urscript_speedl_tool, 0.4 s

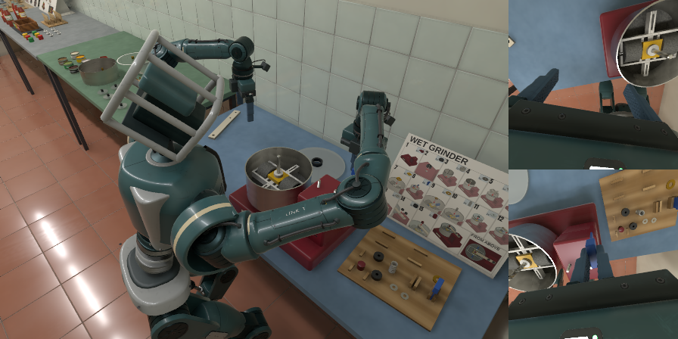R 273 640 746, 0 100 1, 71 1 -71, 13. L -54 599 1026, -1 100 0, 31 0 -95, 110. Base. Camera 952, -2 65 76, 100 4 0

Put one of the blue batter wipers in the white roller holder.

speedl(in_tool([0.014, -0.231, 0.004, 0.00, -0.02, 0.05]), a=5) # right
rq_move(255) # right
speedl(in_tool([0.000, 0.000, 0.000, 0.00, 0.00, 0.00]), a=5) # left
rq_move(0) # left
set_base([0.000, 0.000, 0.000])
